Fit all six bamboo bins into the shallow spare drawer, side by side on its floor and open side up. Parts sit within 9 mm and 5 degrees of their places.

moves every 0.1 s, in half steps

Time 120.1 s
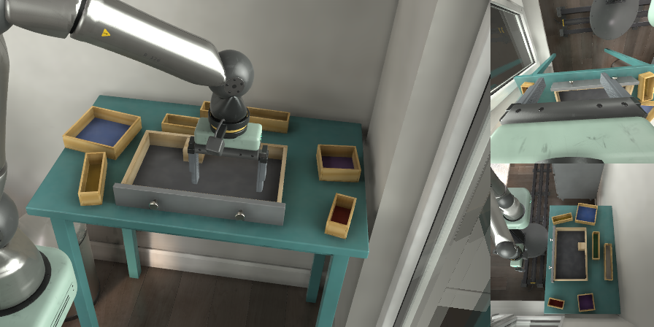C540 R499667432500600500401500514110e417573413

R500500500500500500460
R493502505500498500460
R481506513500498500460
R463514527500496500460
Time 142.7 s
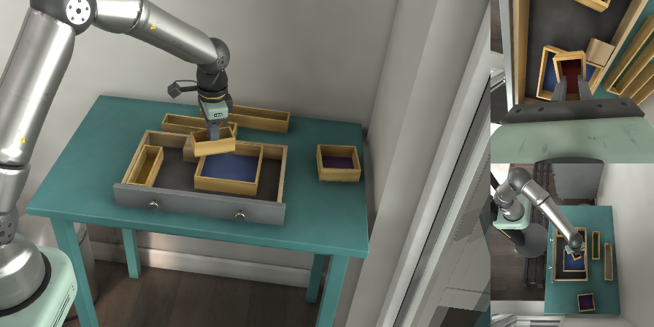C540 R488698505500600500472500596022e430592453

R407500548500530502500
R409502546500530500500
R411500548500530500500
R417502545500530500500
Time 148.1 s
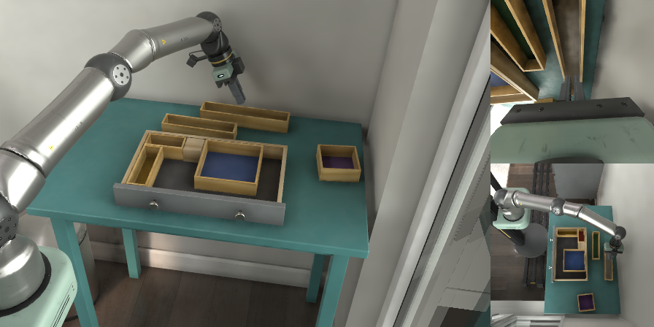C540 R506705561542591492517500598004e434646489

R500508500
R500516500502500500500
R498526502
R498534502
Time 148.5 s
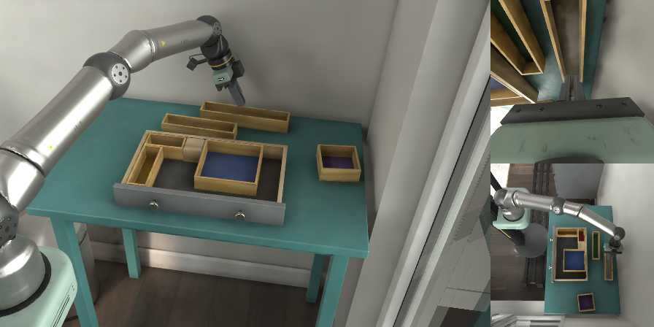C540 R506708561542591493517499598004e433646489

R500542500
R500538500
R500528500
R500520500
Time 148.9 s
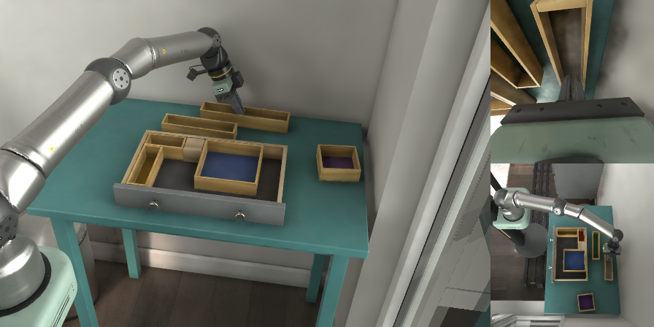C540 R506717561542591493517499598004e433649490

hold
R500502500500500500525
hold
R500502500
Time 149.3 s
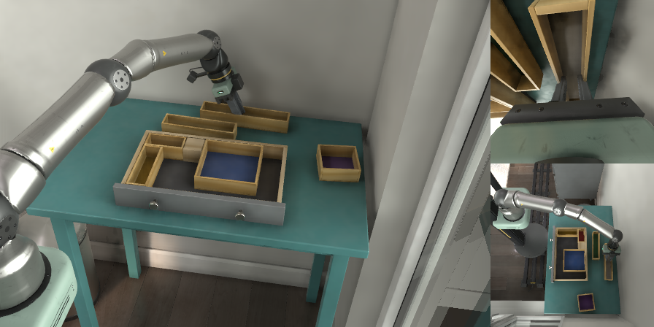C540 R506718561542591493517499598022e433650490

hold
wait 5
R500488500
R500470500
R500442500
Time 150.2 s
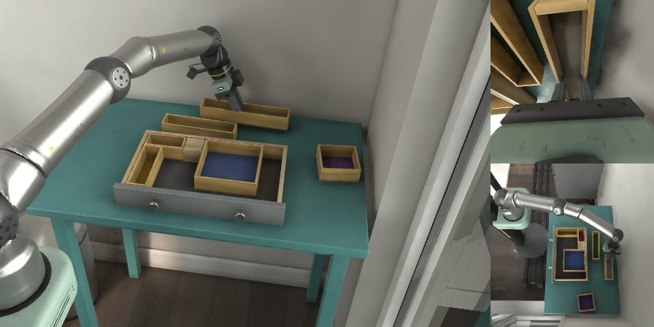C540 R506713561542591493517500598022e433649490

R500426498
R496426488
R493438475
R486460453
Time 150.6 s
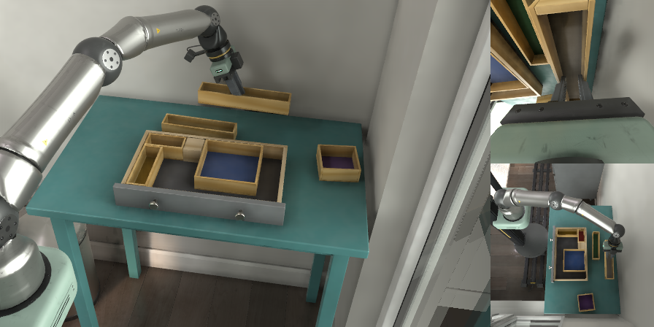C540 R505699557542591493517499599022e430637488

R481482432
R473494415500498500500
R469498405
R469498401
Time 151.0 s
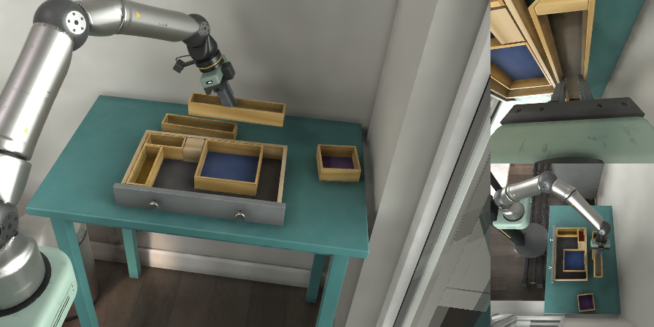C540 R499697538542591494516499599022e419614480

R469500401
R469500401498500500500
R469500399498498500500
R469500401
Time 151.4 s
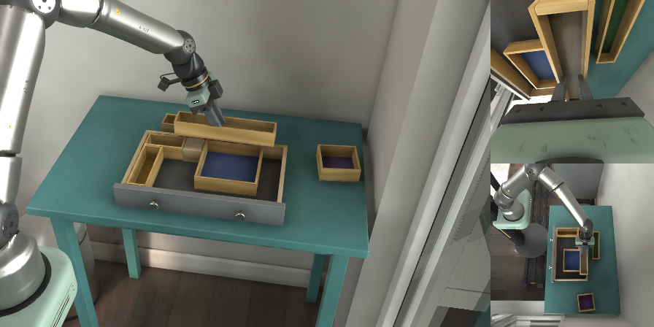C540 R492698516542590495515499599022e410598470

R471500401
R469500403498500502500
R469498403
R471500405
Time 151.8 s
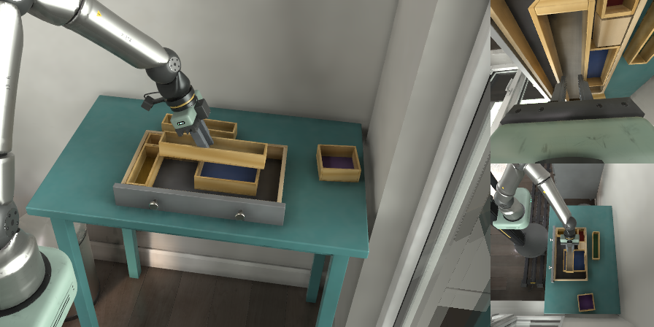C540 R485698494542591495514499599022e405588458

R472502411500498500500e487464447
R479512428e493476463
R485522447e496492484
R490524473e500502502
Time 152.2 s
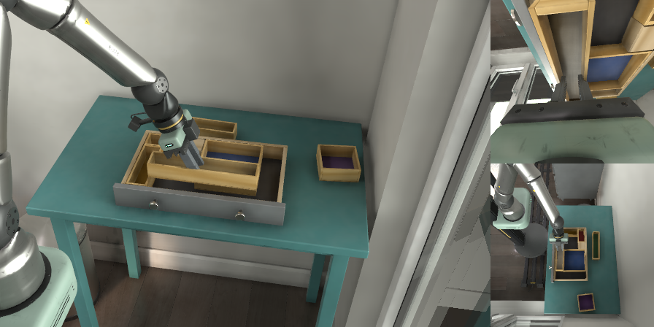C540 R481701480542591495513499599022e403582450

R496518488e501504510
R500512498e501504510
Re501502504
hold
R500498500
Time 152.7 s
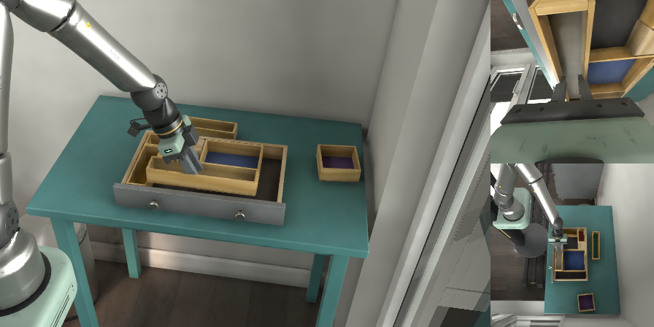C540 R481703480542591495513499599022e404583451

hold
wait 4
R500506500
R500512500498498498500
R500516500
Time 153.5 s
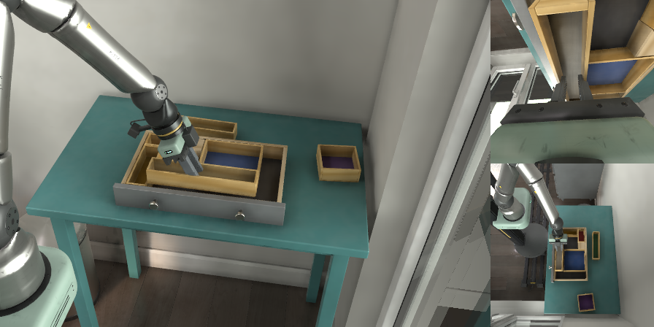C540 R481704480542591495513500599022e404584453

R498518500
R498524498
R500528500
R500528500
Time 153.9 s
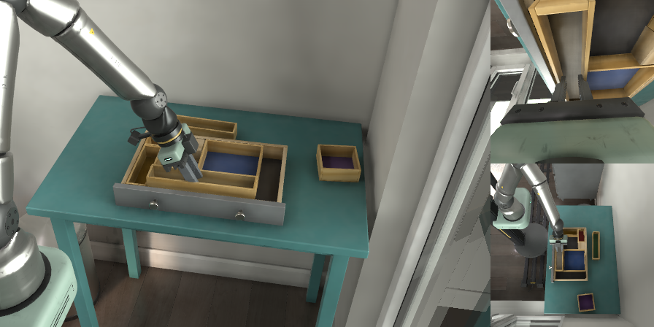C540 R481710480542590494513500599022e405587457

R500528500
R498522500
R500516500
R500510500
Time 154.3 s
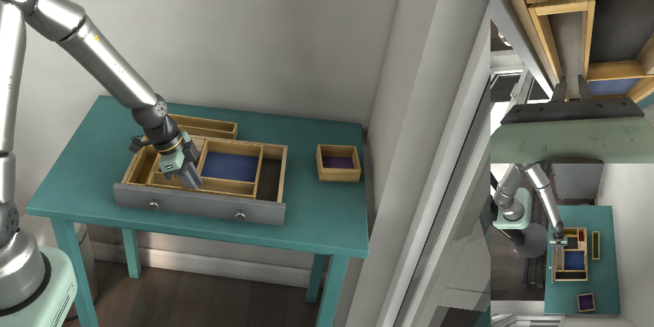C540 R480715480542590495513500599022e406590461

R500506500
hold
R500502500
hold
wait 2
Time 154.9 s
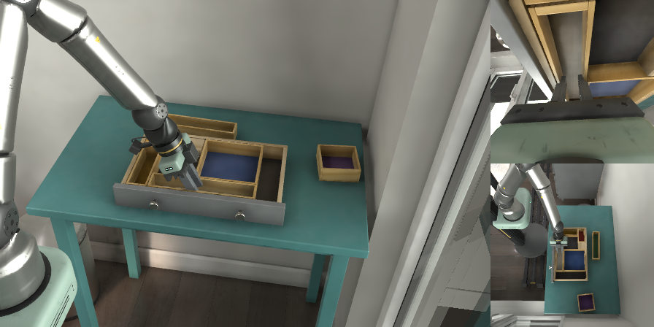C540 R480716480542591495513500599022e406590461

R500502500500500500485
R500500500
R500496500
R500484500
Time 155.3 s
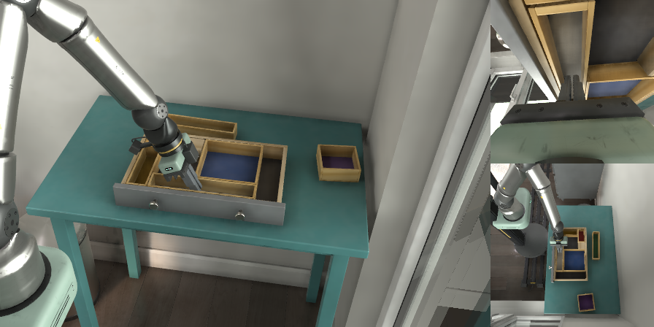C540 R480715480542591495513500599004e406590461

R502470500
R506448501
R513436506500498500500
R534448514
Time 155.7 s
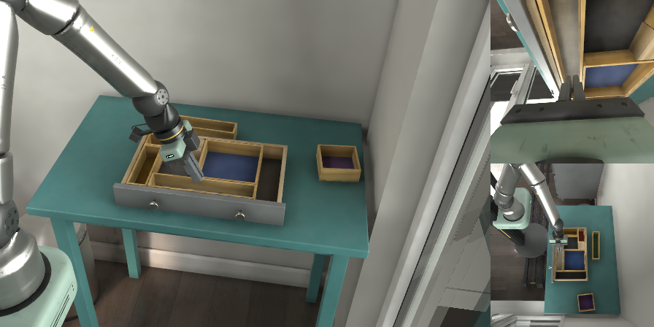C540 R482705480542591495512500599004e405584453

R557470521500498502540
R579488530498498502540
R591496534500496500528
R596502538500496500500
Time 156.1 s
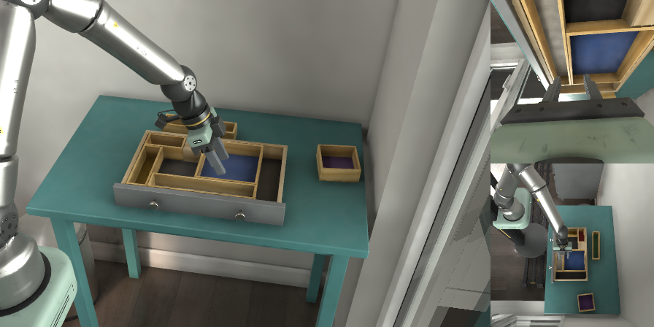C540 R495701485541591495510500599044e415587455

R597500536500498502500
R596500538500498502500
R596500538502496500500
R596500538502496500500
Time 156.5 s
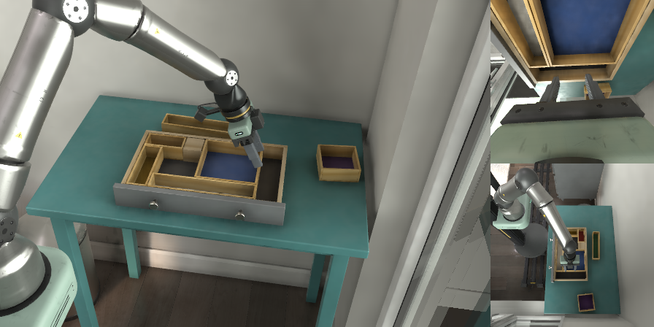C540 R519701495540591496508500600050e431597460

R597500536500496502500
R597500536
R598500538502496500500
R596502538502496500500
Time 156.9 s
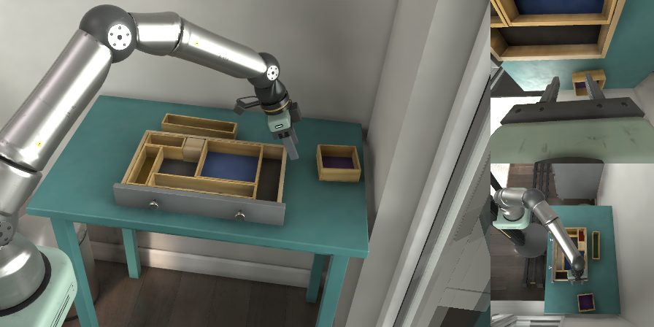C540 R538701502539592497506501600050e447610463

R595502536
R587510535500496500500
R577516530
R557520523502496500500
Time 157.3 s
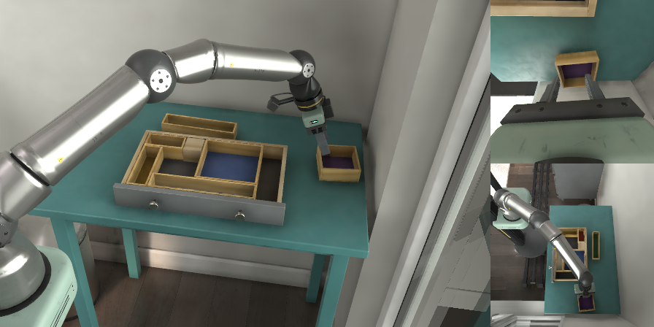C540 R558702509538592498503501600050e463633463

R536518515
R519510508
hold
hold
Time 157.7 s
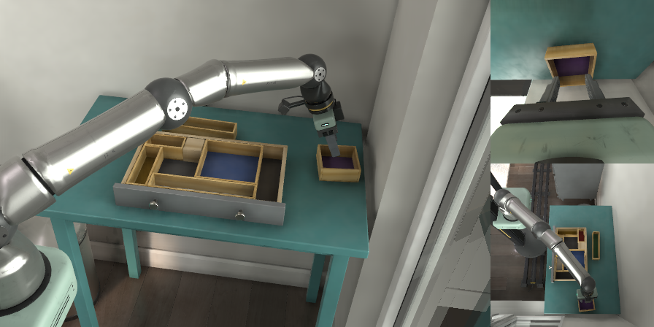C540 R565706512538592499502500600050e468644462

hold
R498506502
R498514502
R500526500
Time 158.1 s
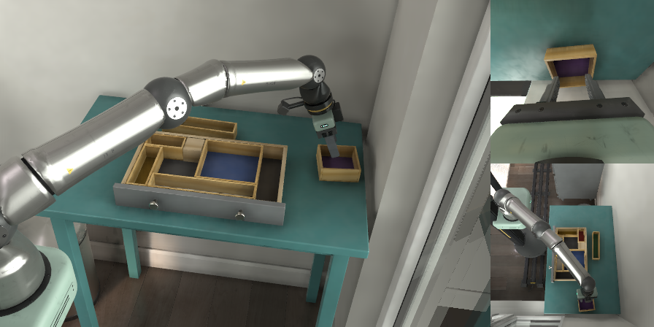C540 R565707512538592499502500600050e468644463

R502536500
R500540500
R500538500
R500530500
